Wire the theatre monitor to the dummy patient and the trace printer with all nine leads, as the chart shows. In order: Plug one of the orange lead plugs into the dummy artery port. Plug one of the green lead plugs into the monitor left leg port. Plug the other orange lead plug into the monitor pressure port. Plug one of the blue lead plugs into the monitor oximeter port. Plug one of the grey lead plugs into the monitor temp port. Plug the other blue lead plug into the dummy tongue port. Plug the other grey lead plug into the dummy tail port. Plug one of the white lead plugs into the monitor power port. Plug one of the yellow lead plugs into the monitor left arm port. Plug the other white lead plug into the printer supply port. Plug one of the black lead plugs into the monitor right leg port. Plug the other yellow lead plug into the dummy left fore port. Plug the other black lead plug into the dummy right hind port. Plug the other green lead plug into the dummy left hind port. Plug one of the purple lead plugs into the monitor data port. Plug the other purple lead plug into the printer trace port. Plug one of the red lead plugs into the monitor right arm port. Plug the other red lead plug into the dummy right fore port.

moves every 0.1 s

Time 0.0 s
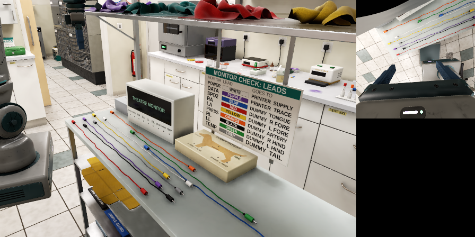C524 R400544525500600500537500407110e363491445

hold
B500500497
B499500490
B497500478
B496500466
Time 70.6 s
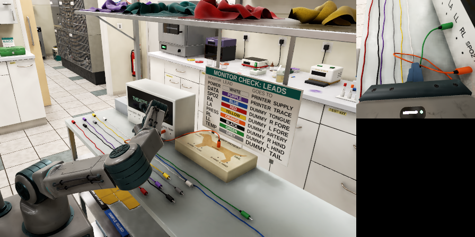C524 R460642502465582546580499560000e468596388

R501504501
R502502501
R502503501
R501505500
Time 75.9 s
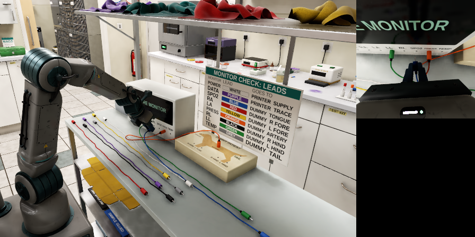C524 R471632514536582545578500438012e412542421

R504508504500510500500
hold
hold
hold
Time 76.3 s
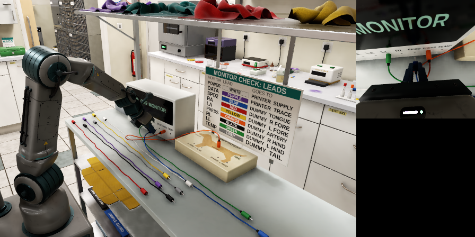C524 R472635516540582540570500429012e410542426

hold
R501500501
R502500502
R504499504
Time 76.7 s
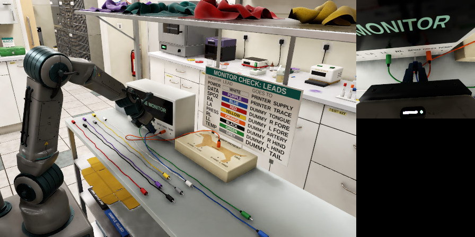C524 R472635516540582540571500429012e411542426

R504499504500499499500
R505500504
R504500504
R505500504
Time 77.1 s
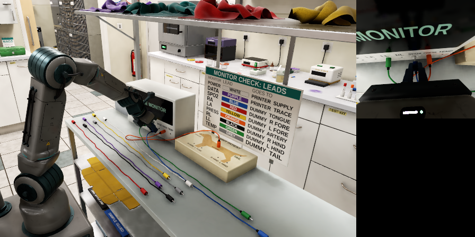C524 R474635518540582541571500430012e413543427

R504499504
R505500504
R505500505
R505500506
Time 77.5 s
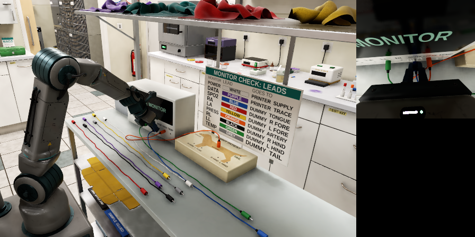C524 R476634519541582540571500430012e416544427

R505500506
R505500506
R507500508
R508500509
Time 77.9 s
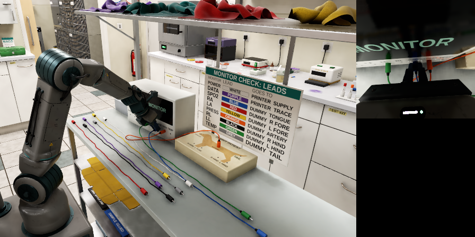C524 R477634521540583540571499429012e418544428

R508500509
R501501501501500500500
R500500501501500499500
hold
